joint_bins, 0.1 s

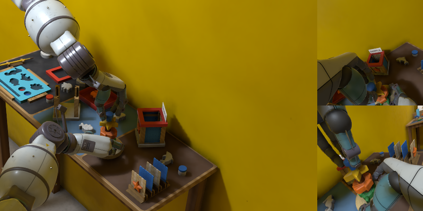R joints 31 24 -65 101 -26 -60 139, 629 74 31, 51 61 -60, 76 -65 -1, 49, tips 25 10 154, 23 105 155, 8 54 85. L joints 80 37 -96 112 33 -87 105, 634 83 153, 1 -2 -100, -91 -41 0, 32, tips 22 -32 153, 34 -83 154, 9 -84 154. Torso joints 562. Base. Camera 205 -1217 1166, 34 74 -58, 93 -35 10

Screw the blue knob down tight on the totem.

128 128 128 128 128 128 128 73 128 128 128 128 128 128 128 128 128 128 126 128 127 131 121 137 68 128 128 128 128 128 128 128 128 128 128 128 128 128
